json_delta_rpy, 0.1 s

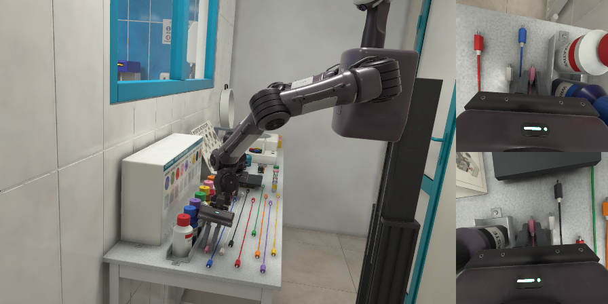R 491 -301 16, 4 -42 -91, -100 2 -5, 14. L 502 230 18, 14 42 -89, 99 -2 14, 14. Base. Camera 330 1217 555, 13 -97 -22, -99 -15 8

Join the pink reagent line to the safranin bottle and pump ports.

{"right": {"grip": 0.00}, "left": {"grip": 0.00}}
